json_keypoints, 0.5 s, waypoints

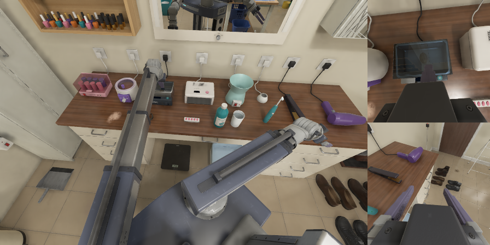R -113 -750 210, -36 -73 -59, -90 44 0, 80. L 705 -436 132, 28 -29 -92, -71 -71 0, 0. Camera 16 -49 802, 45 -37 -81, -64 -77 0
{"right": {"points": [-70.8, -662.2, 280.3, -68.5, -771.5, 209.9, -158.3, -727.5, 209.8]}, "left": {"points": [671.1, -402.1, 242.1, 698.2, -443.5, 132.3, 712.3, -429.4, 132.2]}}

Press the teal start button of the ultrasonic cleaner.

{"right": {"points": [-70.2, -662.5, 280.5, -68.2, -771.6, 209.8, -158.0, -727.6, 210.1]}, "left": {"points": [680.9, -411.0, 237.9, 699.0, -443.6, 123.4, 713.2, -429.3, 123.4]}}
